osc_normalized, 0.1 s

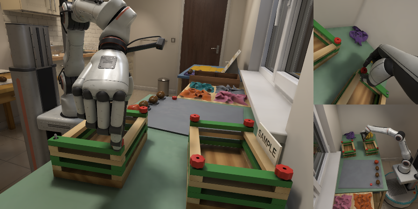R 531 -540 132, 0 0 -100, 19 -98 0, 16, tips 19 41 176, 25 92 178, 9 64 99, -14 59 88, -31 57 79. Base. Camera 689 -908 347, -18 93 -32, 98 20 4

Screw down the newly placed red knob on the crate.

[0.000, 0.000, 0.000, 0.000, 0.000, 0.000, 0.93, -0.021, 0.022, 0.001, 0.019, -0.021, 0.001, 0.000, 0.000, 0.000, 0.000, 0.000, 0.000, 0.000, 0.000, 0.000, 0.000, 0.000, 0.000]
